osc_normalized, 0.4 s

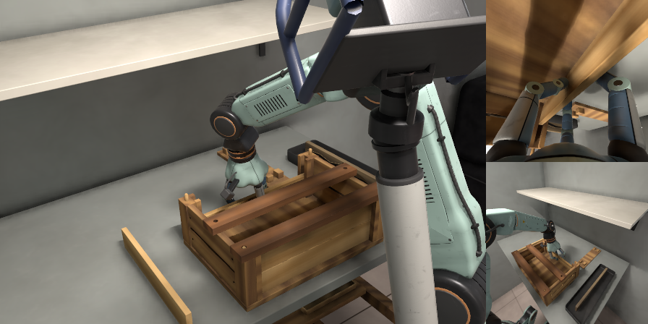R 450 -12 49, 4 -24 -97, 97 -21 9, 36, tips 0 -6 145, 30 19 148, -31 19 146. Base. Camera -233 678 687, 63 -61 -48, -71 -70 -4

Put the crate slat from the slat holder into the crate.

[-0.001, -0.001, -0.013, 0.000, 0.000, 0.000, 0.71, 0.000, -0.049, 0.017, 0.029, 0.024, -0.003, -0.031, 0.030, 0.006, 0.000, 0.000, 0.000]
